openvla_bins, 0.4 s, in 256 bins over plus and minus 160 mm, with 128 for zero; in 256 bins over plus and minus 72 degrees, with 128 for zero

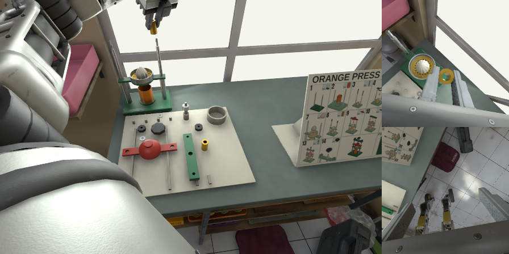R 466 -8 185, 0 67 75, 75 49 -44, 110. L -126 -341 587, -36 22 91, 77 -47 42, 21. Base. Head 41 48. Camera 539, 0 -67 -74

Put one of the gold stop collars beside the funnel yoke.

128 128 128 128 128 128 255 132 140 138 128 128 128 2 128 128 128 128 128
